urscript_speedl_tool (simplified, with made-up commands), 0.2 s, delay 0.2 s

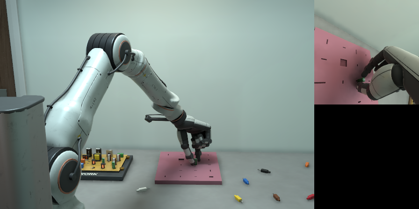R 143 549 1405, 22 97 -14, 61 -2 79, 4, tips 30 46 177, 30 86 178, 8 57 91, -14 53 83, -30 54 77. Base. Camera 593, -1 23 97, 100 3 0

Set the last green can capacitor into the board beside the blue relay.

speedl(in_tool([-0.005, 0.004, -0.003, 0.00, 0.00, 0.00]), a=5)
rq_move(247)
set_thumb([0.000, 0.000, 0.000])
set_index([0.000, 0.000, 0.000])
set_middle([0.000, 0.000, 0.000])
set_ring([0.000, 0.000, 0.000])
set_little([0.000, 0.000, 0.000])
set_base([0.000, 0.000, 0.00])
